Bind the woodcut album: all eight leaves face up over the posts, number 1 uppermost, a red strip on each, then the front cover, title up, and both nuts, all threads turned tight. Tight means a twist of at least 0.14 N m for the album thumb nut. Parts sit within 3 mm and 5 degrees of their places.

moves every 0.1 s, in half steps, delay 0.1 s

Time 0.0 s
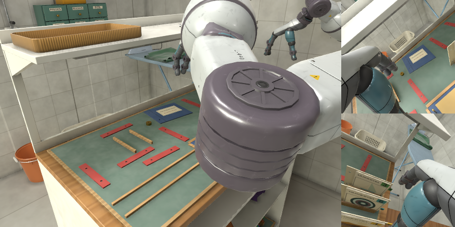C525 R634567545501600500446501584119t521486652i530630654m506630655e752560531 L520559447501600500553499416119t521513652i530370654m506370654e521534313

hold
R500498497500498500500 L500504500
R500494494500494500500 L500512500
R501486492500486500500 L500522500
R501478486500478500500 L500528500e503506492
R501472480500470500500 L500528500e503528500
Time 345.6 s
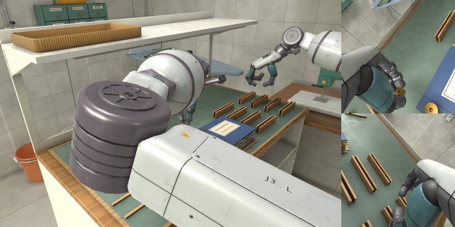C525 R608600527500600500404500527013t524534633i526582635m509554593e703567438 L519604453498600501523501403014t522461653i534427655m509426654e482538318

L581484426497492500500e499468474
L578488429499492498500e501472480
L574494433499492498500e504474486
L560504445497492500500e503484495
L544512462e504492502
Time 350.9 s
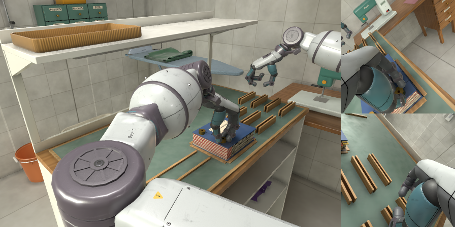C525 R608600527500600500404500527013t524534633i526582635m509554593e703568438 L544608429499600500415499448013t522460653i534427655m508427654e475560316

L501504502500466500500t501500500
L501502502502450499500i500498500m500498500e491464468
L501502502503438500500t500500499i500498500
L502500499503432500500t500502499i500496500m500496500
L502498499503430500500t500505500i499491500m500494501
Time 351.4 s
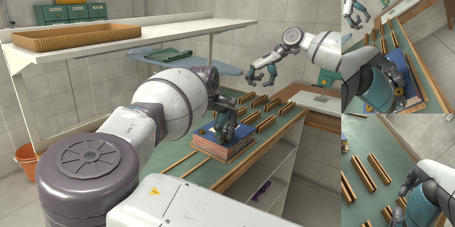C525 R608600527500600500404500527013t524534633i526582635m509554593e703568438 L544609429499600499443499418019t522464653i534424655m508425654e474551309

L503498500502430499500t500505500i499493500m501494501
L501498502500430500500t500503501i500496500e508482509
L500500500501424502500t499500500e508502522
L500500500501418502500t500498500m500499500
L501500502501412502500
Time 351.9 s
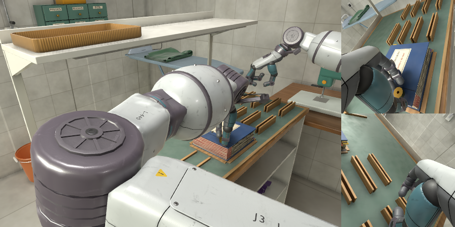C525 R608600527500600500404500527013t524534633i526582635m509554593e703568438 L544609429500600499499499400030t522468653i534417655m509418655e475546310

L501498502500406503500t500499500e542464567
L501500502500402503500
L501498502500398503500e561468588
L501500502500396503500
L501500502498394504500e576474593
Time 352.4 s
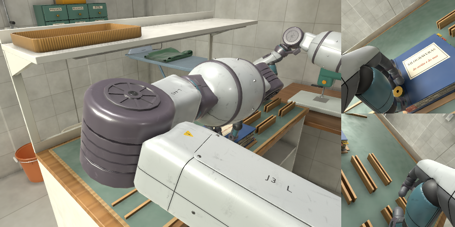C525 R608600527500600500404500527013t524534633i526582635m509554593e703567438 L544609429501600500581500442028t522466653i534417655m509418655e489539331

L503504500497394503500e587452584
L503498503497394503500e600422572
L501498502497394503500e603422564
L500496500497394503500e584460557
L500496500498414501500
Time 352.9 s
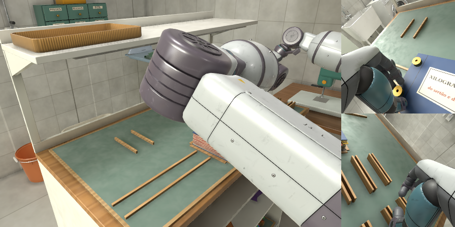C525 R608600527500600500404500527013t524534633i526582635m509554593e703568438 L544609430500600501597500524028t522466653i534418655m509418655e507527346

L498500501497456500500
L498500501497488500500
hold
hold
hold
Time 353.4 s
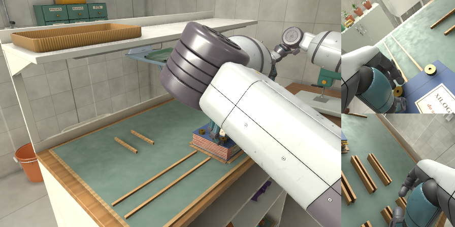C525 R608600527500600500404500527013t524534633i526582635m509554593e703568438 L544609430499600500580501559028t522466653i534418655m509418655e513527352

L500502497500506500500t500499500i500502500m500501500
L500502494499512498500t500496500i500506500m500505500
L502498496499522498500t500492500
L502498499500538500500t500491500i500506500m500505500e491484484
L500500500500564500500t500496500m500505500
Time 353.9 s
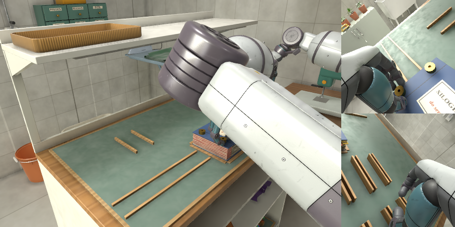C525 R608600527500600500404500527013t524534633i526582635m509554593e703568438 L544609429500600499587501549019t522462653i534422655m509422655e512526349

L500500500500588500500t499502500i499501500m500505500e462480454
L499500498502602499500t500495498i499505498m500502498e446480435
L500500497502606499500t501488496i498508497m500504497
L502498499502604499500t501482495i499510497m500505497e430502420
L501498502502604499500t501484495e428510414
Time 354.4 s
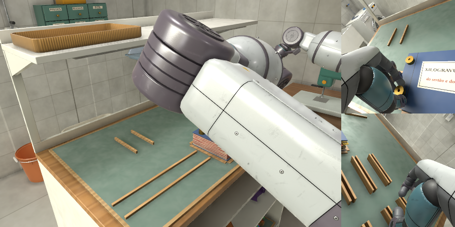C525 R608600527500600500404500527013t524534633i526582635m509554593e703568438 L544609429499600498595500467015t522460653i534423655m509425654e498523333

L501498502502604499500m500506498
L500498500503602497500t503485496e428534412
L498498501502596496500
L498498501500590497500e454526432
L500498503500582497500e467518447
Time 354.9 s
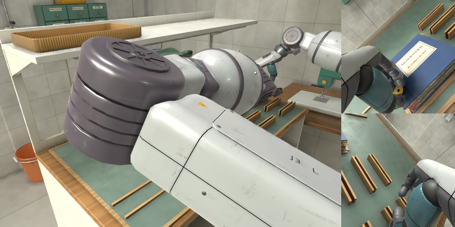C525 R608600527500600500404500527013t524534633i526582635m509554593e703568438 L544609429498600499532499405015t520460653i534424655m509425654e482529313

L500498503502574499500
L500498503500568497500
L500498503500566497500
L501498504500566497500t504484495e475578498
L500498503499564498500e478596511
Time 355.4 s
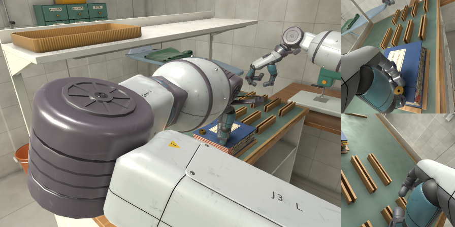C525 R608600527500600500404500527013t524534633i526582635m509554593e703568438 L544609429498600500472499404015t521460653i534425655m509425654e477537308

L500500503499566498500
L501500502499570498500
L501500502499572498500
L501500502497558500500e512536538
L503500500497530500500
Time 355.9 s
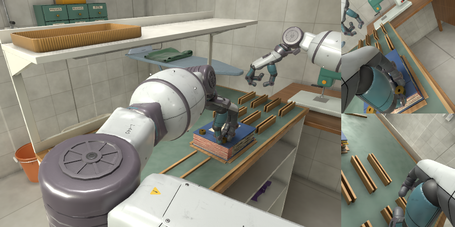C525 R608600527500600500404500527013t524534633i526582635m509554593e703568438 L544609430499600501421500438015t523460653i535424655m509426654e474557313

hold
hold
L503500500498496501500t501488497i498507498m500502499
L504500499500490500500t500496499i499502499m500501500
L503498497500480500500t500501500i500499500m500499500
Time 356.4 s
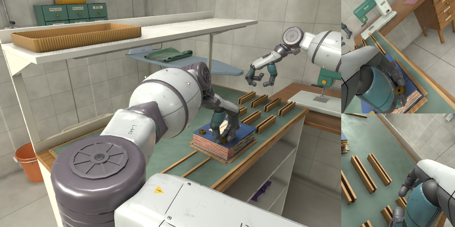C525 R608600527500600500404500527013t524534633i526582635m509554593e703568438 L544609430499600500414500448015t523460653i534424655m509426654e476559316

L503498497500466500500
L502500499500450500500t501500500i500499500m500499500e492458470
L503500497499436498500t501500500i500498500m500499500
L505498496500432500500t501502500i500496500m500497500
L503498497500430500500t500505499i500494500m500494500e507436481
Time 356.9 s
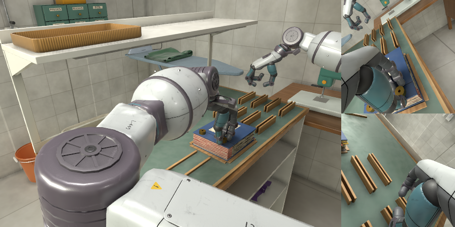C525 R608600527500600500404500527013t524534633i526582635m509554593e703568438 L544609430499600500438499421019t522463653i534422655m509425654e474551310

L500500497500430500500i500496500
L500500497500430500500t499503500m500496501e505484503
L500502497501426502500t499500501i499500500m500498501e500534521
L499502498501420502500e505532533
L500502500501412502500m500499500
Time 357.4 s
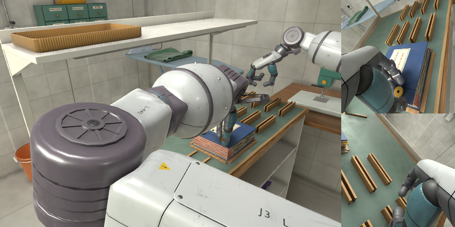C525 R608600527500600500404500527013t524534633i526582635m509554593e703567438 L544609429500600499504499400029t522468653i534417655m509419655e476546311

L503500500501404502500t500499500
L504498502500400503500e551464580
L501500502500396503500
L500500500498394504500e570472595
L500502500497394503500e576464590
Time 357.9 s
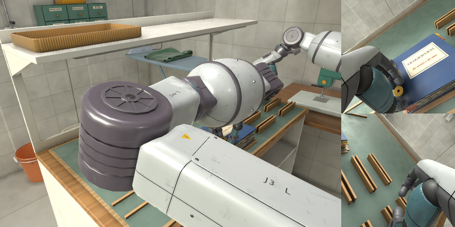C525 R608600527500600500404500527013t524534633i526582635m509554593e703568438 L545609429501600500574499433028t522467654i533417655m509418654e485542326

L503500500497394503500e591436583
L502500499498394504500e597428575
L500498500497394505500e598434566
L498498501497392503500e583462558
L498498501497408503500e562480544
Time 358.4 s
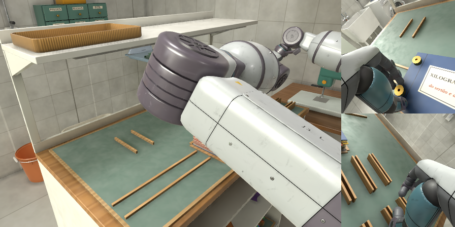C525 R608600527500600500404500527013t524534633i526582635m509554593e703568438 L545609429500600500595500531028t522467654i533418655m509418654e510527348

L497500500497448503500
hold
hold
hold
L497498500500506500500t500496500i500504500m500503500
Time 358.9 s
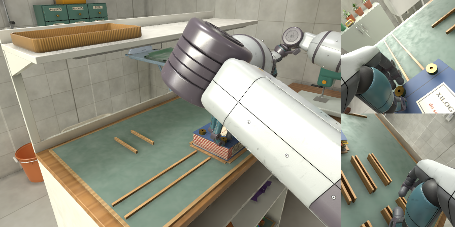C525 R608600527500600500404500527013t524534633i526582635m509554593e703567438 L545609429500600499580501560028t522467654i533418655m509418654e514526351

L497498500500514500500t500494500i500506500m500505500
L497498500500524500500t500494500i500506500m500505500
L499500498500536500500t500499500i500506500m500505500
L500500497500564500500i500505500m500505500e478480469
L502500499500590500500t499496499i500502500m500501500
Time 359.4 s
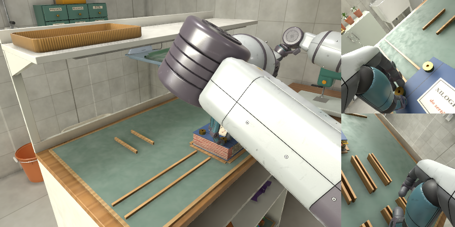C525 R608600527500600500404500527013t524534633i526582635m509554593e703567438 L544609429500600499589501545019t522463654i533424655m509423655e512525349

L502498499500602500500t500490497i499504498m500501498e449482438
L502498499502604499500t501484496i499507497m500503498e438488426
L502500499502606499500t501482495i499509497m499506497e413528419
L499498498502606499500i499509497
L496498498503604497500i498510497m499507498
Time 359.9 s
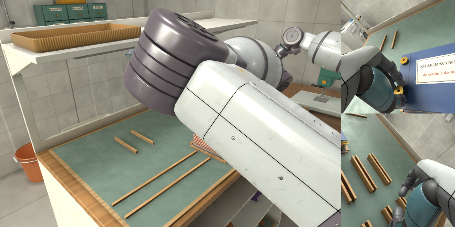C525 R608600527500600500404500527013t524534633i526582635m509554593e703568438 L545609429498600498591501459014t522459653i534425655m509425654e498523334

L497498500503604497500m500506498e425540409
L500498500503598497500
L500498500500592497500e449538430
L498498501500584497500
L498498501502576496500e470536460
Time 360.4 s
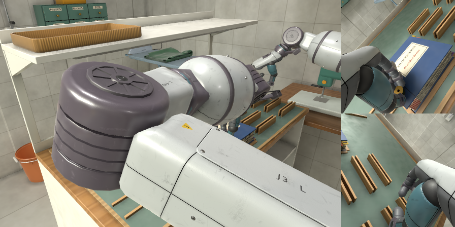C525 R608600527500600500404500527013t524534633i526582635m509554593e703568438 L544609429498600499524499403013t522459653i534425655m508426654e481534314

L498498501502570496500
L498500501500568497500
L498500504502568499500e483568502
L498500504500568497500e485580510
L497500503499570498500
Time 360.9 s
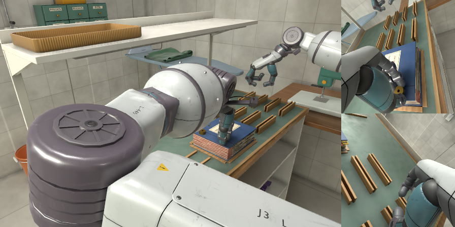C525 R608600527500600500404500527013t524534633i526582635m509554593e703568438 L544609429498600500454499411013t522460653i534425655m508427653e474550309

L498500504499574498500
L500500503499574498500
L500500503499552498500
hold
hold
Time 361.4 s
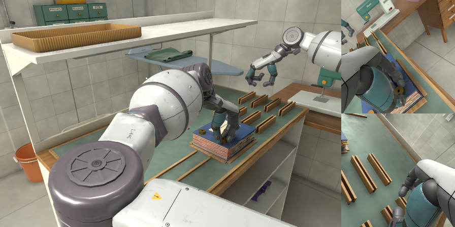C525 R608600527500600500404500527013t524534633i526582635m509554593e703568438 L544609429499600501415500448013t522460653i534425655m509427653e475561316

hold
L501500502500496500500t501486496i499509497m500504499
L504500502500490500500t500494499i499504499m500501500
L504500502500480500500t500501500i500499500m500499500e497478487
L503500500500466500500
